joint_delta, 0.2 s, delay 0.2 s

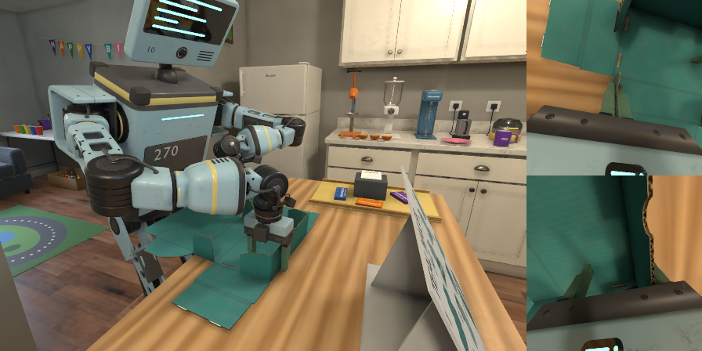R joints 96 23 -86 80 77 -86 -38, 542 -112 864, -2 0 -100, 100 9 -2, 80. L joints 99 22 -99 132 48 -99 115, 371 59 908, 45 3 -89, 9 -100 1, 2. Torso joints 450. Base. Camera 860 -606 1274, -53 79 -30, 83 55 -1

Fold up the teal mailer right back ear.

R492503494505486516505501 L502537587371703574336498 T499 B500500500
